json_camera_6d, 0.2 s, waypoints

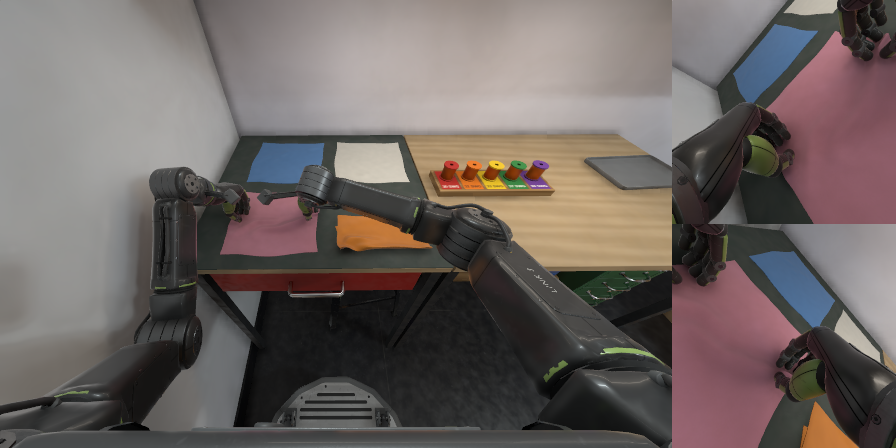R -81 -25 672, -1 64 77, -24 -74 62, 8, tips 16 39 121, 21 60 124, 4 65 125, -13 61 122, -27 63 109. L -272 -23 669, 0 65 76, -24 73 -63, 14, tips 16 -37 123, 21 -67 125, 4 -65 125, -13 -64 122, -28 -66 110. Base. Head 0 49. Camera 1324, 0 -66 -75
{"right": {"position": [-0.081, -0.025, 0.672], "rotation": [-0.970, 0.183, -0.161, -0.243, -0.743, 0.623], "gripper": 0.008, "thumb": [0.016, 0.039, 0.121], "index": [0.021, 0.060, 0.124], "middle": [0.004, 0.065, 0.125], "ring": [-0.013, 0.061, 0.122], "little": [-0.027, 0.063, 0.109]}, "left": {"position": [-0.272, -0.023, 0.669], "rotation": [0.970, 0.184, -0.158, -0.243, 0.734, -0.634], "gripper": 0.014, "thumb": [0.016, -0.037, 0.123], "index": [0.021, -0.067, 0.125], "middle": [0.004, -0.065, 0.125], "ring": [-0.013, -0.064, 0.122], "little": [-0.028, -0.066, 0.110]}, "base": [0.000, 0.000, 0.000], "head": [-0.001, 0.850]}

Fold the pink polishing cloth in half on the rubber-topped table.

{"right": {"position": [-0.081, -0.024, 0.672], "rotation": [-0.970, 0.183, -0.161, -0.243, -0.743, 0.624], "gripper": 0.001, "thumb": [0.016, 0.042, 0.121], "index": [0.021, 0.057, 0.123], "middle": [0.004, 0.062, 0.124], "ring": [-0.013, 0.060, 0.122], "little": [-0.027, 0.062, 0.109]}, "left": {"position": [-0.271, -0.020, 0.670], "rotation": [0.970, 0.185, -0.160, -0.244, 0.729, -0.639], "gripper": 0.011, "thumb": [0.016, -0.036, 0.123], "index": [0.021, -0.064, 0.125], "middle": [0.004, -0.064, 0.125], "ring": [-0.013, -0.062, 0.122], "little": [-0.028, -0.063, 0.110]}, "base": [0.000, 0.000, 0.000], "head": [-0.002, 0.850]}
